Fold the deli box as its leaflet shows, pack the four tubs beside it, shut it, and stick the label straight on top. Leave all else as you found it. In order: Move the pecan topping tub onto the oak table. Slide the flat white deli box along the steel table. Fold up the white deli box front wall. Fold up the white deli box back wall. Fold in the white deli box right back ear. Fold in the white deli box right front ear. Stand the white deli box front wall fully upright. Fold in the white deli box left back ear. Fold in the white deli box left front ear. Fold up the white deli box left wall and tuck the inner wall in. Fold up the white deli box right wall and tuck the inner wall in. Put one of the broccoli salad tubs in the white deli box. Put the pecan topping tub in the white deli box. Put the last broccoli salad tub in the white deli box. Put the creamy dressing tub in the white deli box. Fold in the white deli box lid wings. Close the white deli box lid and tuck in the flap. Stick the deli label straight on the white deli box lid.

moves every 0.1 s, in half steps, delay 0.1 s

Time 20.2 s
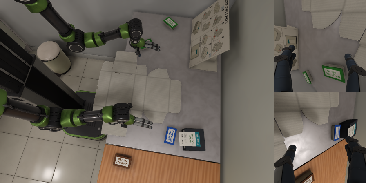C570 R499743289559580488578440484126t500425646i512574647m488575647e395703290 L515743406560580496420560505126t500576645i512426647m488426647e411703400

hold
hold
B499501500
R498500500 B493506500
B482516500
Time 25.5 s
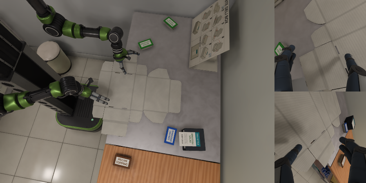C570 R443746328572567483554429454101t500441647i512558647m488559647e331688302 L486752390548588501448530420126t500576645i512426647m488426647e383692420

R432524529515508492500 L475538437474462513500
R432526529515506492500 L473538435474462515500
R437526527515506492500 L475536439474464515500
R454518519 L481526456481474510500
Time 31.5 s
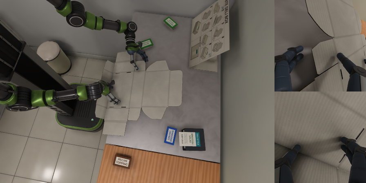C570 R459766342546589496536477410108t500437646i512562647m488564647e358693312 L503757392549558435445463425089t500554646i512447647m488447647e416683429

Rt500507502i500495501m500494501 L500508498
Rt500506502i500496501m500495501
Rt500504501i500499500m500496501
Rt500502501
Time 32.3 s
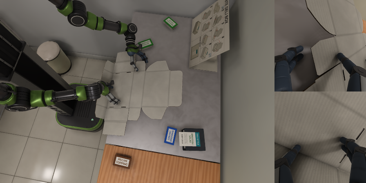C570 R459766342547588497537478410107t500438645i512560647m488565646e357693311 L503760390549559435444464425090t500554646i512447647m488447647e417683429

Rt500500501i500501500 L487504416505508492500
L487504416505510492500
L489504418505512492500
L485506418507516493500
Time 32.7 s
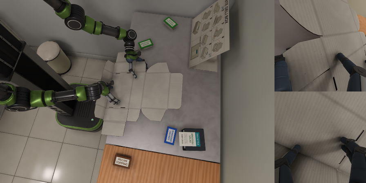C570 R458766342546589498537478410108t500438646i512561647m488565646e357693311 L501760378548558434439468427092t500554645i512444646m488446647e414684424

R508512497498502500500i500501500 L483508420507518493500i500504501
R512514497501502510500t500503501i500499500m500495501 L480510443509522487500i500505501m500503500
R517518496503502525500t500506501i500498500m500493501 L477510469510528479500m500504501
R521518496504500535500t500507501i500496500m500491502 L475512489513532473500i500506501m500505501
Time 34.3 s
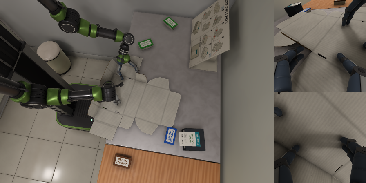C570 R460766341511599501541497409112t500435645i512561646m488566645e378691314 L483762373531554422406527481088t500554646i512449647m488448647e407687421

L495526506508512487500t500501500
L497530506507508491500i500500499
Lt500505500
Lt500507500i500499500
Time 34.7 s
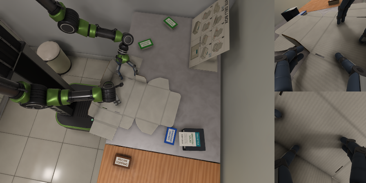C570 R460766341511599503541498409112t500434644i512561647m488566645e379691314 L481762373529553420406533488083t500548646i512448647m488448647e406687421

Lt500509500
Lt500511499
Lt500512499
Lt500513499
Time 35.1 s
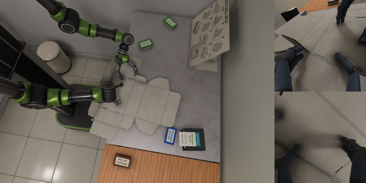C570 R460766341510599503541499409112t500434644i512562647m488566645e379691314 L481762373529553420406532488084t500548646i512447647m488448647e407687421

R504526498 L505520507t500514499
R506520501 L503514508t500515499
R510520503498496500500 L503512512507498493500t500515498i500500499
R515520508500490500500 L500514518507494493500t500515498
R521520510500486498500 L500514522507488495500
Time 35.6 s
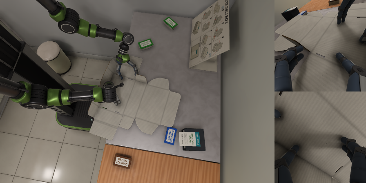C570 R460766341510600503541498409113t500434644i512562647m488566645e379691314 L482762374530553421406533487087t500552646i512447647m488448647e406688421

R525518513500484498500 L499516528507486495500t500512498
R525518515500482498500 L499516530507484495500
R528518517500482498500 L498516532505484494500
R528518517500482496500 L499518530506484497500
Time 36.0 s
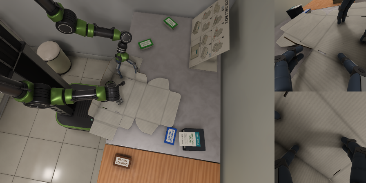C570 R463766343509600503548499413114t500433644i512563647m488567645e384690315 L482761377536553424408533480092t500557645i512447646m488448647e401689422

R526518517500484496500i500498500 L499518530506486497500t500507499i500500501
R523518515500484498500 L499518528507488495500t500506499
R523518515500486498500t500506502 L499518524507488495500t500504499
L500518518t500503499
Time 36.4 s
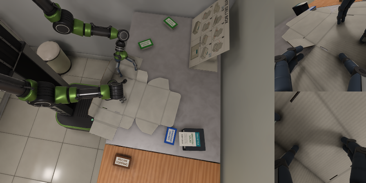C570 R466766345509600504557499418115t500433644i512562646m488567645e389688316 L482761381543554427410533472094t500559645i512447647m488448647e397690422

Rt500505502 Lt500502500
Lt500501500
Lt500499500
hold
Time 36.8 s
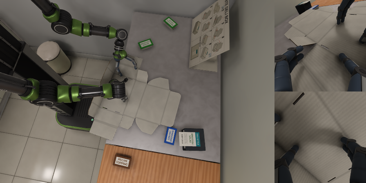C570 R468766346509600505560499420115t500433644i512561646m488567645e392687317 L482761382545554429411533468094t500559645i512447647m488448647e394691423

Lt500498500
R504512502 Lt500497501
R504498502t500503501i500502500m500496502 Lt500497501
R504482502t500500501i500505500m500499502 Lt500496501
R504466500498498498500t500499501i500506500m500500501 Lt500495501
R497458490496496496500t500495500i500506500m500504500
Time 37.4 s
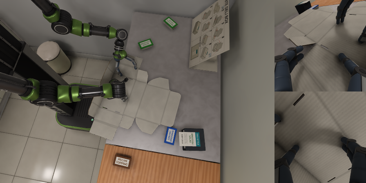C570 R468765346509599505560499420113t500434645i512563646m488565646e391687317 L482761382545554429411532468093t500558645i512447647m488448647e394691423

R484462466491488489500t500492500i500509500m500508500 Lt500495501
R472468443486482482500i500507500 Lt500494501
R464476424480474478500
R459478415479472475500
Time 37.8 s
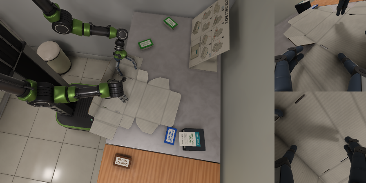C570 R466758340516599501565490425126t500426645i512574646m488574646e382690315 L482762382544554429410532469091t500556645i512447647m488448647e394691423

R458480409475470475500 Lt500494502
R456478409475470475500
R456478407473470475500
R452478406473470475500 Lt500494501
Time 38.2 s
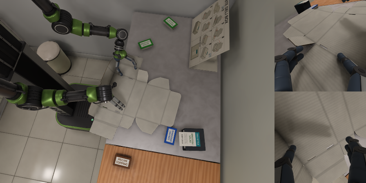C570 R459754324531595492574471439126t500425645i512574646m488574646e367692312 L481761383544554428410532469090t500555646i512447647m488448647e394691423

R450476406470470477500
R446476405470470477500
R438476405470474479500
R426478405474480481500
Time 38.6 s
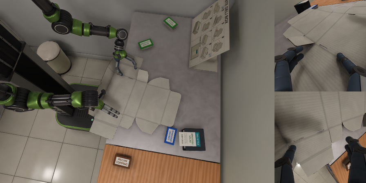C570 R450750308546587484577452459126t500425645i512574646m488574646e350692312 L481762383544554428410532469089t500553646i512447647m488448647e394691423

R411484412480490484500
R410496424485498488500
R428520446491502491500
R453542467496504496500 Lt500496500
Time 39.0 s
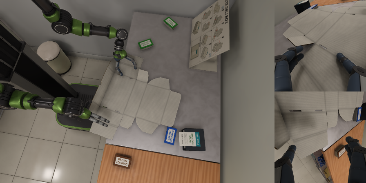C570 R436748293555581478575441469126t500425645i512574646m488574646e334689318 L481762383544554429410532469088t500553646i512447647m488448647e394691423

R478556483498504498500 Lt500497500
R499554492
R517536494
R533518490500498500500 Lt500499501
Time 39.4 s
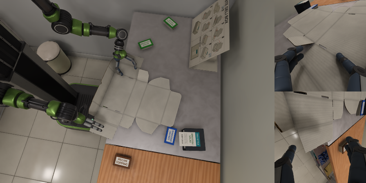C570 R432755290556580477573439469126t500425645i512574646m488574646e332688319 L481762383544554429411533469087t500552645i512447647m488448647e394691423

R548506485500492500500
R559500480500486500500 Lt500500501
R562500481500482502500
R564500481500480502500
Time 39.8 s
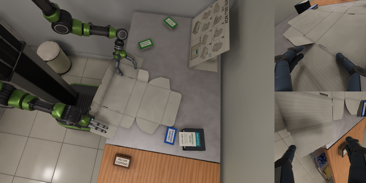C570 R439757288557579479574439471126t500425645i512574646m488574646e338690318 L482762383544554429411533469087t500552646i512447647m488448647e394691423

R560500485500482500500 L504514502t500501500
R556500486500484500500t500500501 Lt500502500
R547500489500486500500 Lt500503500
R537500492498488500500t500501501
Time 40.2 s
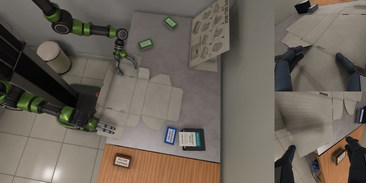C570 R449757285558580485577440479126t500424645i512574646m488574646e348692316 L482762383544554429411533470086t500551646i512447647m488448647e394691423

Lt500504500
R506484501 Lt500505500
R491448505500500500500 Lt500506500
R494426517504506500500t500501500i500493500m500493500
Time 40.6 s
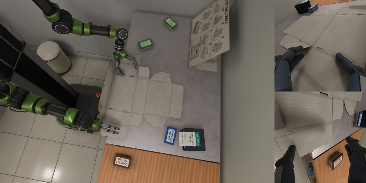C570 R453756284559580487578440484126t500424646i512574646m488574646e352692315 L482762383545554429411533470086t500551646i512447647m488448647e394691423

R519436544508514503500t500501500i500494501m500494501 Lt500507500
R541462567513524508500t500505502i500496502m500496502
R548490578519532512500t500505500i500496500m500497500
R538508579523536515500t500511499 Lt500508499
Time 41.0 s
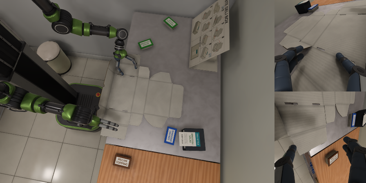C570 R455747290557581486577441476126t500426646i512569647m488569647e353692314 L482761383545554429411534469087t500552646i512447647m488448647e395691423

R524516575524538517500i500498499m500498499 Lt500508499
R514520572524538517500t500502499i500498499m500498499 Lt500508499
R510520572524538517500t500502499i500497499m500497499 Lt500508499
R508520571524536519500t500502500i500500499m500501500 Lt500508499
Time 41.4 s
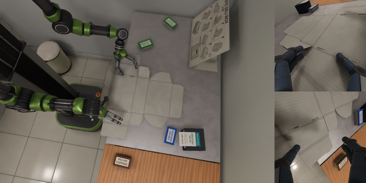C570 R460749304545588486574454450113t500435645i512565647m488565647e363693312 L482761383545554429411533469088t500553646i512447647m488448647e395691423

R506520571526536519500t500508501i500497501m500497501 Lt500509499
R506520571524536521500t500501500i500499500m500498500
R504520571524538521500t500499500
R506518573524538523500 Lt500509499
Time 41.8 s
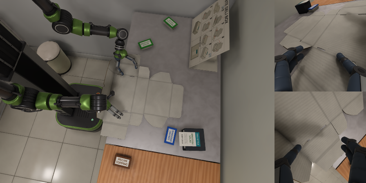C570 R461753316532594490565470430105t500440646i512562647m488562647e369692312 L483761383545554429411533469088t500553645i512447647m488448647e395691423

R504518573524536523500t500498500
R504516573524536523500
R504516573522536523500 Lt500510499
R503512565520532520500
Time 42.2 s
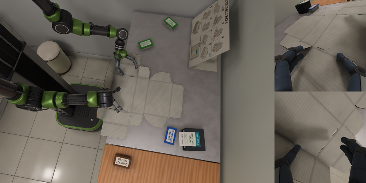C570 R462756327520598496553486416108t500437646i512562647m488562647e374692312 L483761383545554429411533469088t500553645i512447647m488448647e395691423

R501508542513520513500
R500504522507510507500
hold
Lt500510499
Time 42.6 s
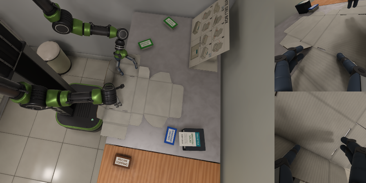C570 R462757335511599502541497409108t500437646i512562647m488562647e378691313 L483761383545554429411533469089t500554645i512447647m488448647e395691423

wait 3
R500500498
R502500498
Lt500510499
hold
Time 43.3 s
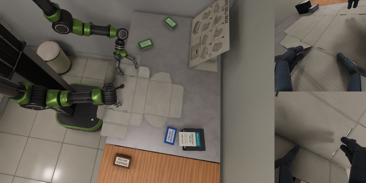C570 R462757335510599503541498409108t500437646i512562647m488562647e378691313 L483761383545554429411534469089t500554645i512447647m488448647e395691423

Lt500511499
hold
hold
R501528508500504500500
R502554516500508500500
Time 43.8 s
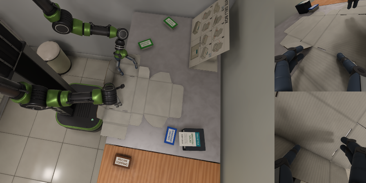C570 R462758336510599503540498409108t500437646i512562647m488562647e378691313 L483761383545554429411534469089t500554646i512447647m488448647e395691423

R502564514500508500500
R501554508 L494514497t500516498i500495500m500495500
R500534504 L496504502t500517498m500494500
R498524500 L496494504t500518497
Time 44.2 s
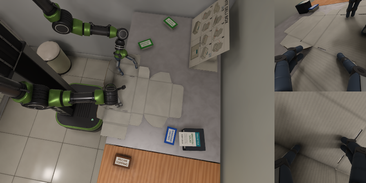C570 R463766337510599502537498407109t500436645i512562647m488563646e380690313 L483761384545554429411534469092t500555646i512445647m488446647e395691423

L497484506502498498500t500518496
L501476506500496500500t500506498i500501499m500501499
L516472504495490506500t500489502i500505500m500504500
L528474503490484515500t500473503i500513501m500513501
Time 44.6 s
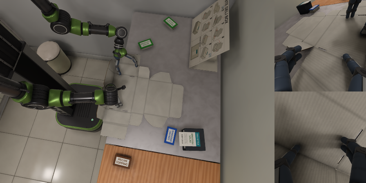C570 R463766337510599503537499407109t500436645i512562647m488563646e380690313 L483758385547555430412534467104t500566644i512444646m488444647e392691423

Rm500498502 L538476498485478523500t500494501i500499500m500501500
L545480497483474526500t500497500i500501500m500502500
Rt500501501 L547482497483470530500t500506499i500494499m500494499
L547484497482470532500
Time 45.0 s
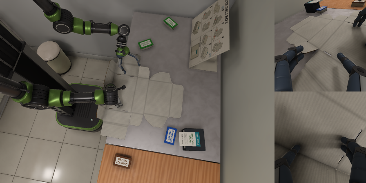C570 R463766337510599502537498407109t500436645i512562647m488563646e380690314 L489754385549555432414518453091t500555646i512447647m488447647e397690423

L545486495480472532500
L545486495480472532500
Rm500498502 L545488495480472532500
L545488497482472534500
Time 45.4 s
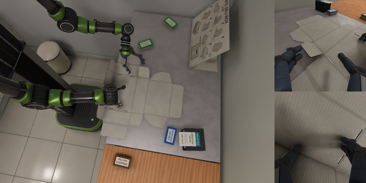C570 R463765337510599502537498407109t500436645i512562647m488563646e380690314 L496752384549557434420499440095t500557646i512445646m488444647e402689424

L543488497482474534500
R498524500 L541488494480474534500
Rt500501501m500497501 L541488494480474534500
L539490494482476532500
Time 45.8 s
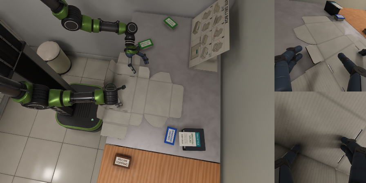C570 R463765338510599502537498407109t500437645i512562647m488563647e380690314 L503750383548559435433477430095t500557646i512445646m488444647e409687424

L529492495487484523500
Rt500502501
hold
L500502500500498502500
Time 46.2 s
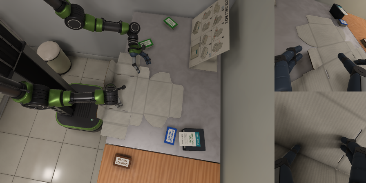C570 R463765337510599502537498407109t500436646i512562647m488562646e380690314 L507749383546561435443465426095t500557646i512445646m488444647e414684425

hold
hold
hold
R496520502498500486500 L502512498
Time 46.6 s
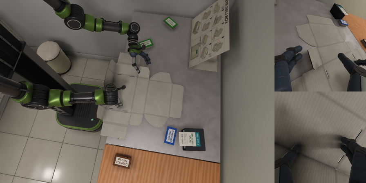C570 R463765338510599502537499407109t500437646i512562647m488563646e381690314 L507749383546561436443464426095t500557646i512445646m488444647e414685425

R494518501495500473500m500496502 L502522498
R492516501494502463500 L504530498
R490516501492502461500 L504532500
R492516501492502459500 L504532500
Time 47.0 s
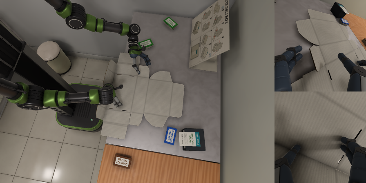C570 R462765338523597501537492407109t500437646i512562647m488563647e374692313 L507752382546561435443464426095t500557646i512445646m488444647e416684425

R492516501490502461500m500496501 L504534500500500500500
R496516500493502471500t500502500 L504532500
R498518500 L504532500
Rm500495501 L504522500
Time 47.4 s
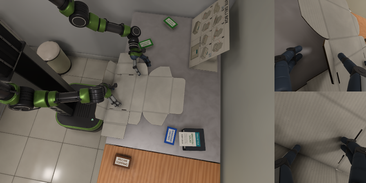C570 R461765338541591498534482408108t500437645i512562647m488563647e362693312 L508757383546561435443464426095t500557646i512445646m488444647e421681425

R502516498 L502512500500500500500
Rm500494501
hold
Rt500501501m500494501
hold
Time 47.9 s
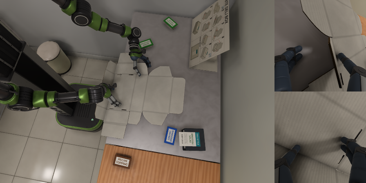C570 R461765338542591498534482408108t500437645i512562647m488563646e360693312 L508759383546561435443464426095t500557646i512445646m488444647e425679426

hold
Rm500493501 L502502498
Rt500502502m500493502 L502504498
hold
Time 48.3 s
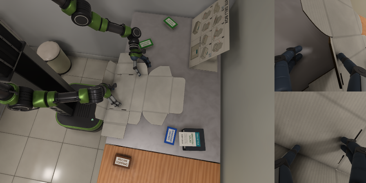C570 R461765338542591498534482408109t500437645i512562647m488563646e360693312 L508760383546561435443464426095t500557646i512445646m488444647e425678426

hold
Rt500502501
hold
hold
Rt500502500m500492502 L495502475500504500500t500505500i500494500m500493500
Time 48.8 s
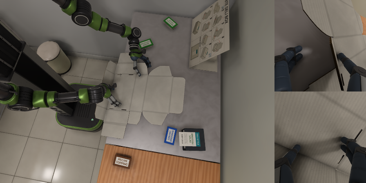C570 R461765338542591498534482408108t500437646i512562647m488563646e360693312 L508760383546561435443465426095t500557646i512445646m488445646e426678426

L487502452500506498500m500492500
L481502434500510496500t500505500m500491500
L478504427501510494500t500502500
L478506423501512494500
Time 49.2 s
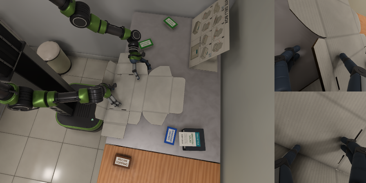C570 R461765338542591498534482408108t500437645i512562647m488563646e360693312 L506759376546560435440467427107t500562646i512439646m488435646e423680423

Rm500491502 L478506423500514496500m500501501
L480506423502516496500m500503501
Rt500501501 L482506428502514496500m500505501
L486506446502510496500m500505501
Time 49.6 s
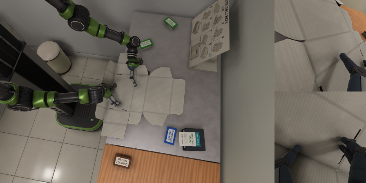C570 R461765338542591500535484408104t500438645i512562647m488556648e361693312 L503760362542560432433471432107t500562646i512439646m488436647e422680418

Rm500499500 L491506469
Rm500501500 Li500502501m500502500
Rm500503499 Li500505502
Rm500504499 Li500507502
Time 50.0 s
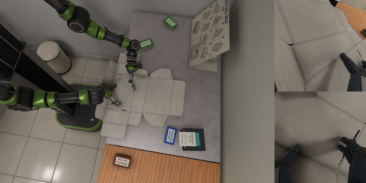C570 R461765338541591501535485408104t500437645i512562647m488556648e361693312 L502760359542561432432472433108t500562646i512433645m488439647e422680416

Rm500505499 Li500509503
R506522499491504505500m500504499 L500504496t500499500i500505502
R508526499494504517500m500503499 L502504500498504498500t500491501i500510502m500506501
R512530497497504530500 L504506504498506498500t500479502i500518503m500515502
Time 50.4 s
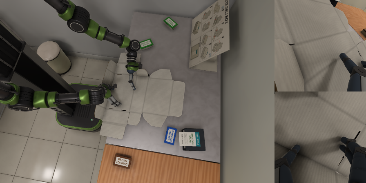C570 R461765338537593501536487408108t500437645i512562647m488560646e363693312 L502760359542561432431472433105t500560646i512435646m488440647e423680416

R512532497498502536500m500502500 L505506507500506498500t500468499i500527502m500524501
R513534495500502538500 L503506508503510494500t500479500i500521502m500516501
R511534495502500534500m500501502 L495506509506520485500t500488499i500516501m500510500
R507534493505500527500 L491502509509528477500t500519499i500498498m500488498
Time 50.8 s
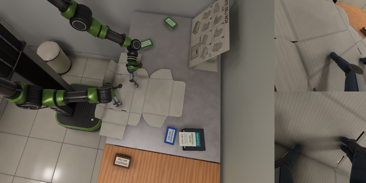C570 R462765338520598499536492407107t500438646i512563646m488562645e372692313 L502761361540560431428474436061t500534646i512450648m488460648e426678416

R505534492506498517500 L487502511511534471500i500496498m500487498
Rt500499500i500499501m500501502 L485502512513534471500
R501534494m500501502 L484502514513534469500i500500499
L482502514513534469500
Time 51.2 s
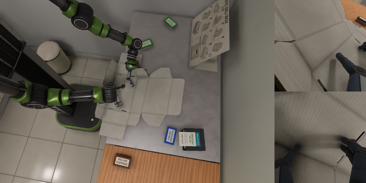C570 R463765338512599498536494407107t500437646i512562646m488561646e379691314 L499761363536558427415488449089t500552646i512443646m488448647e428677417

Ri500500501m500502502 L480502514511536469500i500504500
L474502515511536469500i500507500
Ri500500502m500502503 L470502515511534469500i500509501
L462504514510534467500i500511501
